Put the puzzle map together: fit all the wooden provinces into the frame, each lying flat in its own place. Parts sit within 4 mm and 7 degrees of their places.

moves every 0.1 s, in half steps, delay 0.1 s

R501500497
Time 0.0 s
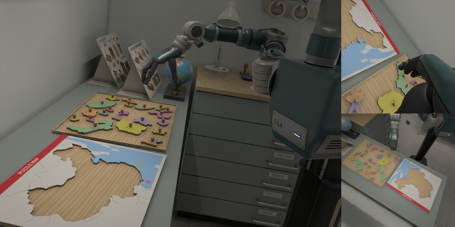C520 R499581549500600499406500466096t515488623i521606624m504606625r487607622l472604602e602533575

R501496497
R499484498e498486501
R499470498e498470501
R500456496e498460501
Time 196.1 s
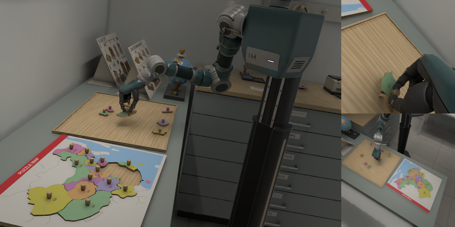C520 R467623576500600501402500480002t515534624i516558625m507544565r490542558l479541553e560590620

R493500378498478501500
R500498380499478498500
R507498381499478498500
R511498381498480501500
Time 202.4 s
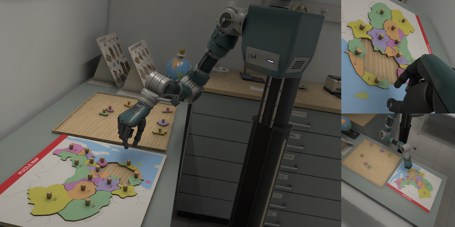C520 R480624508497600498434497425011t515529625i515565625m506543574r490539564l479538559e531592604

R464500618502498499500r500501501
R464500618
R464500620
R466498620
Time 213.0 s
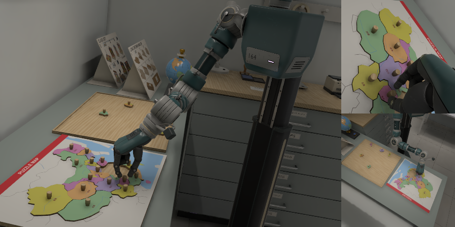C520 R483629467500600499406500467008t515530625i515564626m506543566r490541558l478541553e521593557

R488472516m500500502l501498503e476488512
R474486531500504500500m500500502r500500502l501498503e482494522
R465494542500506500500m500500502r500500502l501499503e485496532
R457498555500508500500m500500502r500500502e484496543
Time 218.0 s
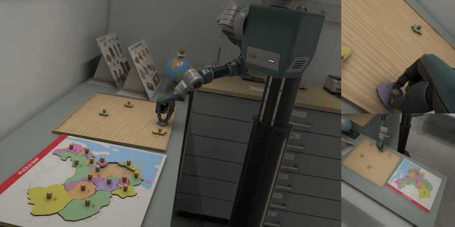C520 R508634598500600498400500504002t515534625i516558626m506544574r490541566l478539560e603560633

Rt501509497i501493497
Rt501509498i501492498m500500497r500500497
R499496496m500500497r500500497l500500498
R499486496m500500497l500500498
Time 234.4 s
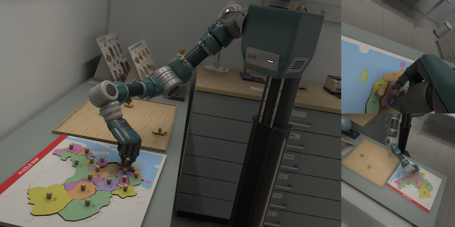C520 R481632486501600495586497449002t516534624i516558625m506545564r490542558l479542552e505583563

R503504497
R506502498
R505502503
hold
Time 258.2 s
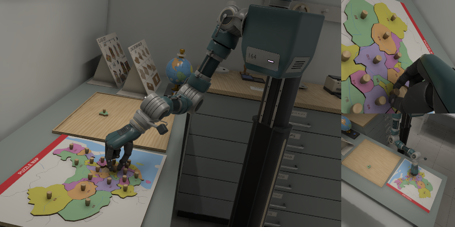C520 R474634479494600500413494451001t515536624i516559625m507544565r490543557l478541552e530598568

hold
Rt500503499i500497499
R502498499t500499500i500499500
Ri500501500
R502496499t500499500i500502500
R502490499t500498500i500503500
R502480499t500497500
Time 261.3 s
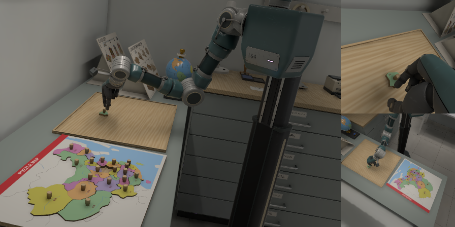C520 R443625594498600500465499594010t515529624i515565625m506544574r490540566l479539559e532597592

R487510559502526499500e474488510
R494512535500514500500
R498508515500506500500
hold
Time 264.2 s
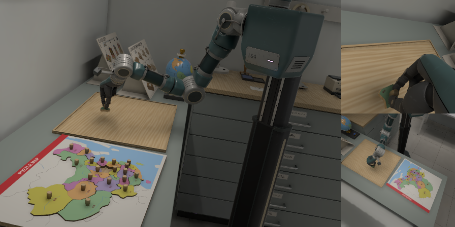C520 R445623584500600500433500574002t515534624i516557626m506544565r490541558l479540553e537597598

R519498414498436501500e514496525
R519498414498436501500e510494524
R519498414497436499500e501490525
R519500412497436499500e493488523
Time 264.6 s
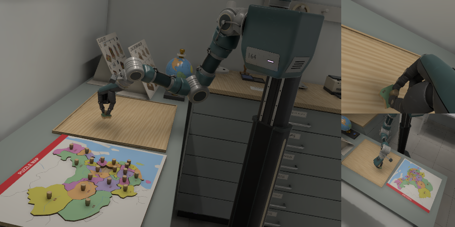C520 R449623565500600500406500535002t515534624i516557626m506544565r490541557l478541552e539595603

R519500412498434501500
R519498414498434501500
R519498414497436499500
R517498413497436499500
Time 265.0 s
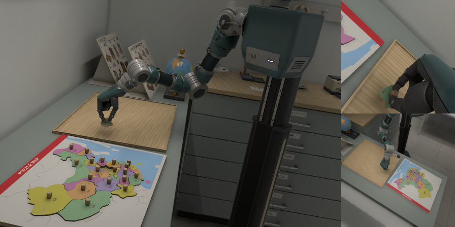C520 R453623546501600500401501487002t514534624i516557626m506544565r490541557l478541552e535592607

R517498413497436499500
R517498413498436501500
R517496413498436501500
R517496413497436499500t502507498r500501500
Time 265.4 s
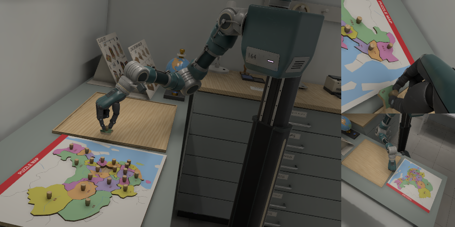C520 R457624527501600500418501442002t514534624i516557626m506544565r490541557l478541552e525589606

R519498412497434499500
R519498412497434499500
R517496413497436499500
R517496413498436501500
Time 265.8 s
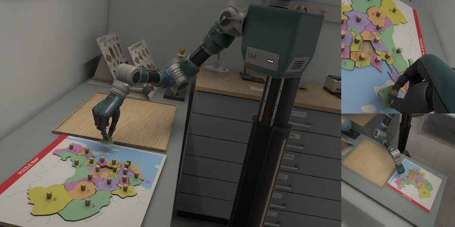C520 R461624509502600500455501411002t515534624i516557626m506544565r490542557l478541552e513585597

R519498412498436501500
R519498414497436499500
R518496423499442498500
R515496434498452501500
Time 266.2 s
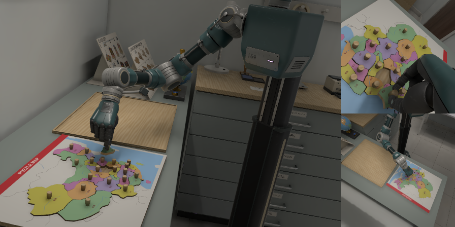C520 R465624490502600501501500400002t515534624i516557626m506544565r490542557l478541552e503582581

R513502454498466501500
R509510474500480500500
R505512490500492500500
R504514499
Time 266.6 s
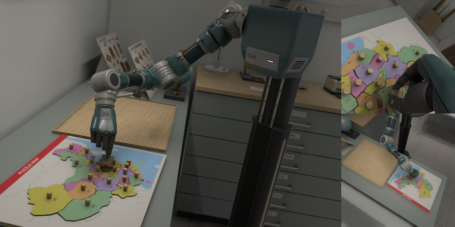C520 R467625482502600501523500403002t515534624i516557626m506544565r490542557l478541552e501580572

R503516501
R502520499
R502520499
R504516501
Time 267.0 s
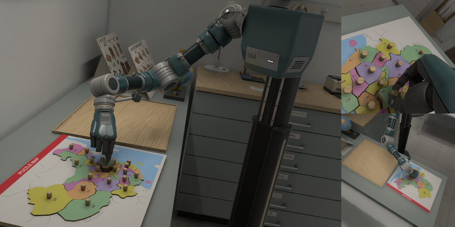C520 R466629482502600501523500403002t515534624i516557626m506544565r490542557l478541552e502581572

hold
hold
R502498499
hold
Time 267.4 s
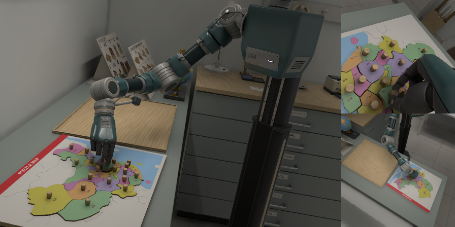C520 R467631482502600501523500403002t515534624i516557626m506544565r490542557l478541552e503582572

R502498499498498501500
R502498499492492502500
R503500501489488504500
R503504501492490502500
R504508499
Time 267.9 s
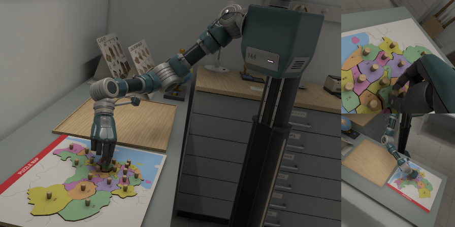C520 R467631482500600495529495404002t515534624i516557626m506544565r490542557l478541552e503582573

R504506499
R504502501
R503502503
R501502502
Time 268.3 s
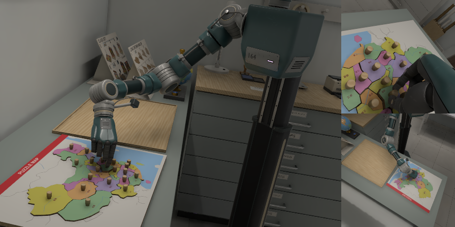C520 R467632481500600495530495405002t515534624i516557626m506544565r490542557l478541552e504582573

R500504500
R503504497
R504504499
R504504499
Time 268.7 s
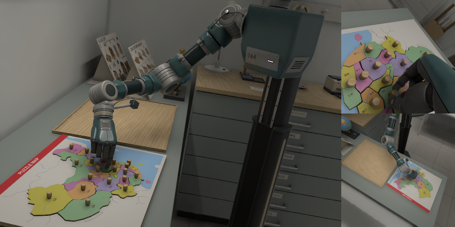C520 R467633481501600495530495405002t515534624i516557626m506544565r490542557l478541552e504582572

hold
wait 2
Rt500503499i500497499
R503498501t500499500i500499500
Ri500501500
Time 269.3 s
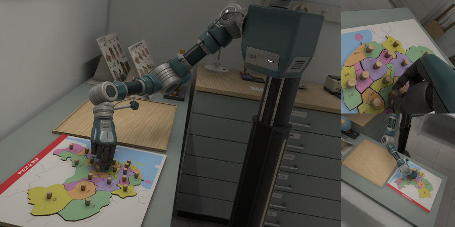C520 R467634481501600495530495405002t515534624i516557626m506544565r490542557l478541552e504583572

R502496499t500499500i500502500
R502490499t500498500i500503500
R502480499t500497500
R503464501t500496500i499505500m500499503r500499502l500500502
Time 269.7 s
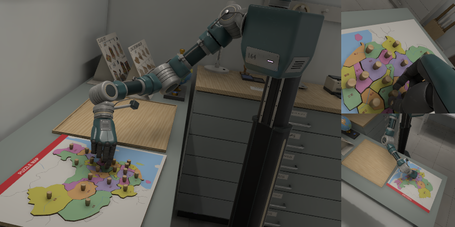C520 R467632481500600495530495405006t515531624i516560626m506544565r490542557l478541552e503582572

R502454499t500499500i499503500m500498504r500498504l500500503
R502460499501504502500t500495500i499508500m500498504r501497504l500500503
R504470499500510500500t500490500i500512500m500499504r500499505l501498505
R505468503500516500500t500487500i500513500m500500502r500500504l501498503
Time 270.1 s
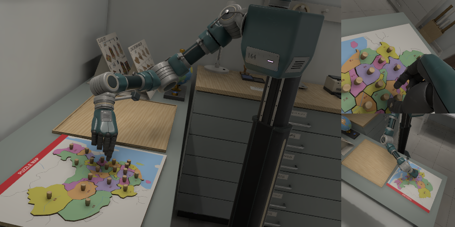C520 R467624481500600495528495404012t515527624i515566626m506542569r490540562l478541555e502581574

R505460503502524499500t500491500m500500502r500501503l501499503
R508456504502530499500m500502503
R510456505502534499500r500500501
R510456505503534501500m500501502l500500501
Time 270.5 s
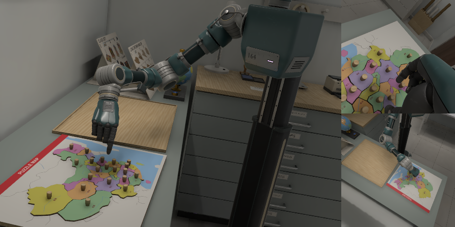C520 R467616482500600496509496400029t515516624i515577626m506543573r490540565l479540559e503581579

R510458505503534501500
R511460507502536499500
R513462507502536499500
R513462507502534499500
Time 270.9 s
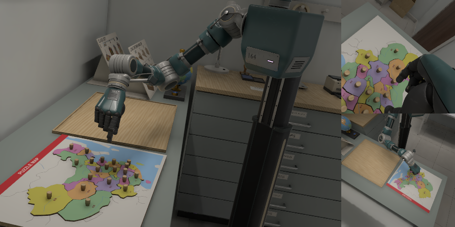C520 R469607484499600497483497402029t515516624i515577626m506544574r490540566l479539560e504582581

R513464507502534499500e510510493
R513468507502530499500
R512472505502526499500
R508480504503518501500
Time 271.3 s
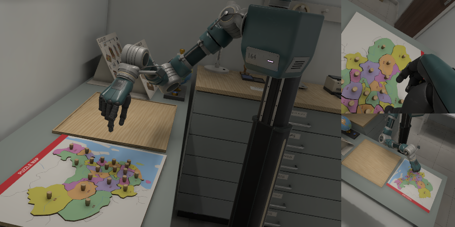C520 R471600485499600499460499408029t515516624i515577626m506544574r490540566l479539560e506584580

R505488503503510501500
R504494501
R504498499500502500500
hold
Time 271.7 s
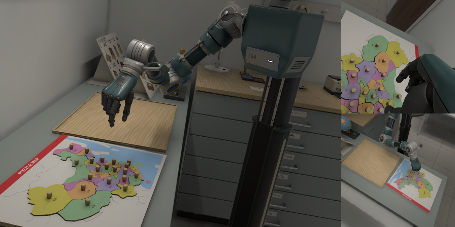C520 R472598486499600500454499411029t515516624i515577626m506544574r490540566l479539560e506584579

hold
R504498501
hold
hold
hold
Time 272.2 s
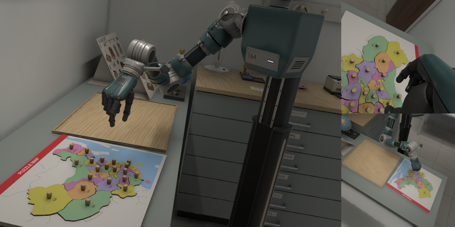C520 R472598486499600500453499412029t515516624i515577626m506544574r490540566l479539560e506584579

hold
hold
hold
hold
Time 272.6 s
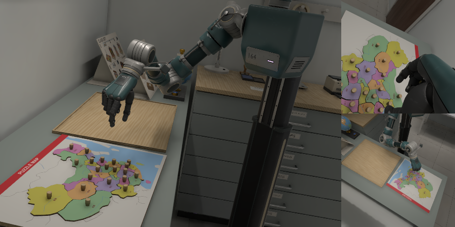C520 R472598486499600500453499412029t515516624i515577626m506544574r490540566l479539560e506584579

hold
hold
hold
hold
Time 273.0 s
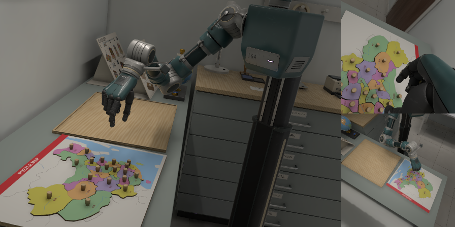C520 R472598486499600500453499412029t515516624i515577626m506544574r490540566l479539560e506584579

done
